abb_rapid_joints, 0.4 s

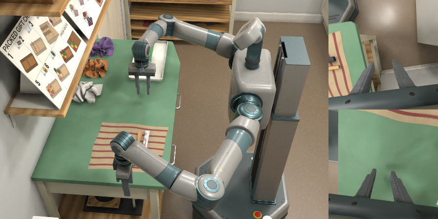R joints 94 27 -80 106 -84 100 -11, 562 -81 877, 0 0 -100, 100 1 0, 40. L joints 98 72 -83 99 95 -104 27, 538 520 893, 0 0 -100, 1 100 0, 50. Torso joints 525. Base. Camera 284 1427 2195, 8 -72 -69, -100 -10 -2
T_ROB_R: MoveAbsJ [94.2,26.7,-80.2,105.6,-83.5,99.8,-10.7], vmax, fine, tool0;
T_ROB_R: g_MoveTo 40.2;
T_ROB_L: MoveAbsJ [98.5,72.1,-83.0,98.6,94.6,-104.4,26.7], vmax, fine, tool0;
T_ROB_L: g_MoveTo 50.1;
Set_torso [524.7];
Set_base [0.0,0.0,0.0];

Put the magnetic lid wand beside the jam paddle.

T_ROB_R: MoveAbsJ [93.3,38.3,-79.0,108.9,-83.5,101.1,-19.5], vmax, fine, tool0;
